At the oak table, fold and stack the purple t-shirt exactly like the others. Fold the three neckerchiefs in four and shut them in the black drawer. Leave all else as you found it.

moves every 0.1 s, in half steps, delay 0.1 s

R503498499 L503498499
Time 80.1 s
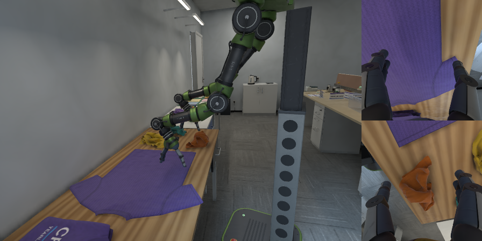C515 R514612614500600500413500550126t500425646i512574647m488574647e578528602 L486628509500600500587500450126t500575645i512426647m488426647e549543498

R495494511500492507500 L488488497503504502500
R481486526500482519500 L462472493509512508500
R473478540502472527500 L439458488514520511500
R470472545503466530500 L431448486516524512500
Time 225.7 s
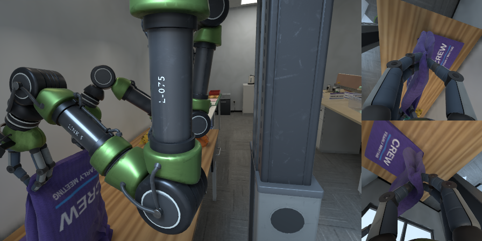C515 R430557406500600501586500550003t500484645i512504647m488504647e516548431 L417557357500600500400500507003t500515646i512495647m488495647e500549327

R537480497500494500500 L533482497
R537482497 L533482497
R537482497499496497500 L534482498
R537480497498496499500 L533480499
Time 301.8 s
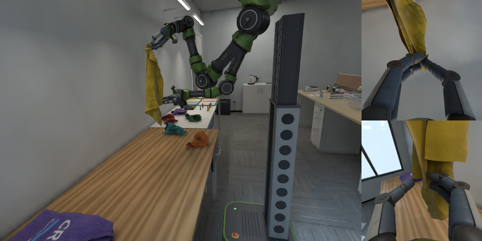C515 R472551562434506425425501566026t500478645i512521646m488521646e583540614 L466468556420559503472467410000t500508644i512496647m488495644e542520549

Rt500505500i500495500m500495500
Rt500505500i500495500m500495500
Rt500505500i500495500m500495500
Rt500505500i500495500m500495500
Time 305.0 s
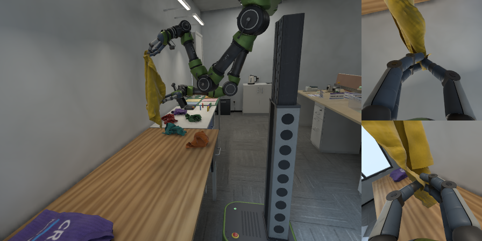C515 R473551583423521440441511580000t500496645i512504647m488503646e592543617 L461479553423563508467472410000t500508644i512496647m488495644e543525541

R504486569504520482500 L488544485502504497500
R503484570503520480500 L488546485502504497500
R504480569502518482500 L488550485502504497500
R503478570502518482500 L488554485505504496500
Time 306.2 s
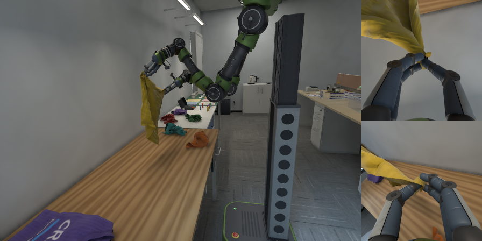C515 R473540617419551470477520595000t500496645i512504647m488502646e591543623 L454508549428567517459479411000t500508644i512496647m488495644e554536527

R498468548503520480500 L494562506502504497500
R497470547503520480500 L493562507502504497500
R494470543503520483500 L494560510504504498500
R495472542503520483500 L494558513503504495500
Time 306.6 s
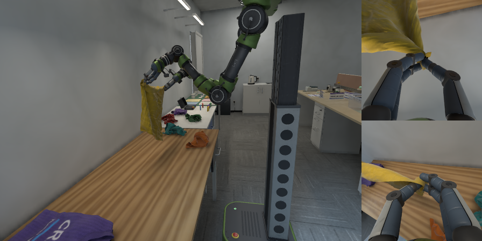C515 R472535626422560480491520598000t500496645i512504647m488502646e587541625 L453519551430569519457481412000t500508644i512496647m488495644e558539524

R495474539504520482500 L496556514503504495500
R496476537503520480500 L495554516503504495500
R495476535503518483500 L495550516502504497500
R497484524503512488500 L497534512
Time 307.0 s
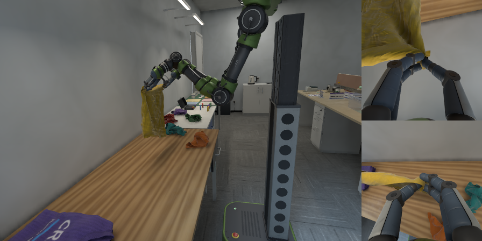C515 R471531633428568490504519598000t500496645i512504647m488502646e582539627 L451528553433570522454484412000t500508644i512496647m488495644e560540523

R500490512501506494500
hold
L504500498
hold
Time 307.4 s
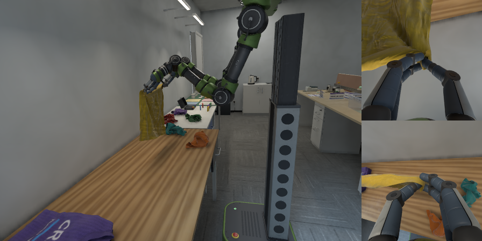C515 R471530635430571492507518598000t500496645i512504647m488502646e581538628 L451531555433571523454484413000t500508644i512496647m488495644e561540523

R503498499
hold
hold
hold
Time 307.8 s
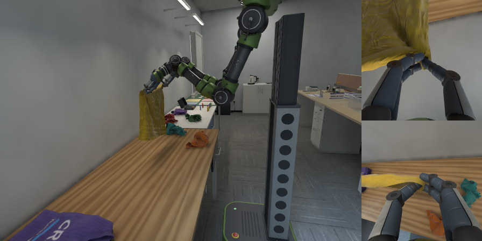C515 R471530635430571492507518598000t500496645i512504647m488502646e581538628 L451531554433571523454484413000t500508644i512496647m488495644e561540522

hold
hold
hold
hold
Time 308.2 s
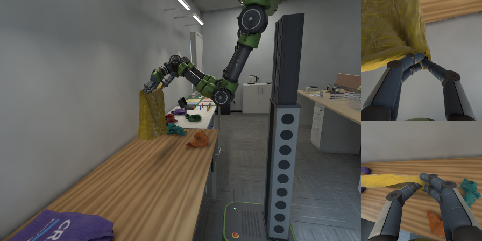C515 R471530635429571492507518598000t500496645i512504647m488502646e581538628 L451531554433571523454484413000t500508644i512496647m488495644e561540522

hold
hold
hold
hold
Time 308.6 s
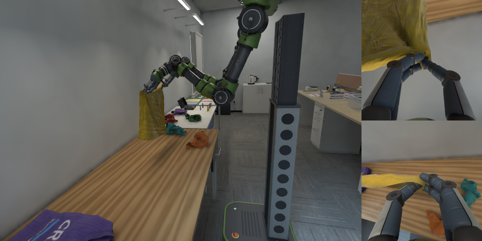C515 R471530635429571492507518598000t500496645i512504647m488502646e581538628 L451531554433571523454484413000t500508644i512496647m488495644e561540522

hold
hold
B500501500
B501507500
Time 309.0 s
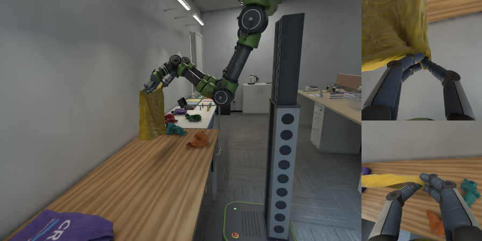C515 R471530635429570492507518598000t500496645i512504647m488502646e581538628 L451531554433571523454484413000t500508644i512496647m488495644e561540522

B503516500
B506525500
L497500486503500499500 B508534500
B510542501
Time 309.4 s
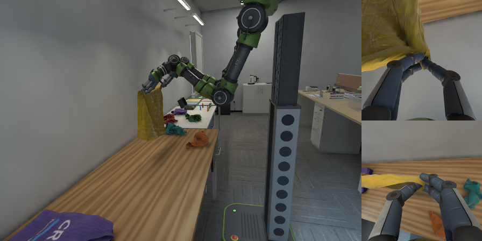C515 R467530627429570492507518598000t500496645i512504647m488502646e576538619 L447530546433571523454484413000t500508644i512496647m488495644e557540513

B511549501
B512555500
B513560500
B514563500
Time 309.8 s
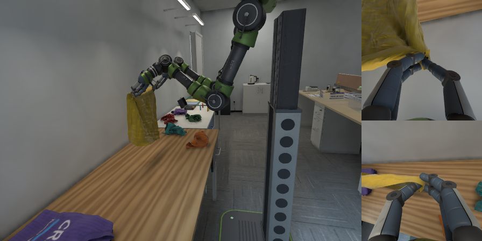C515 R456531604430570492507518598000t500496645i512504647m488502646e566538598 L436531524433571523454485413000t500508644i512496647m488495644e546540492

B514565501
B515567501
B515566501
B515564500
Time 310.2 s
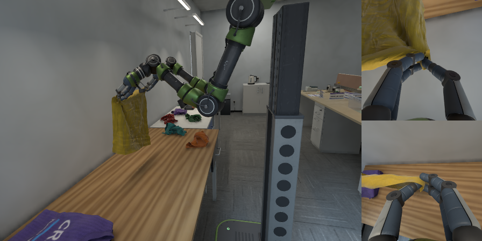C515 R442530577430570492507518598000t500496645i512504647m488502646e553538571 L423530497433571523454485412000t500508644i512496647m488495644e533540466

B513561500
B512558500
B511552501
B510545501
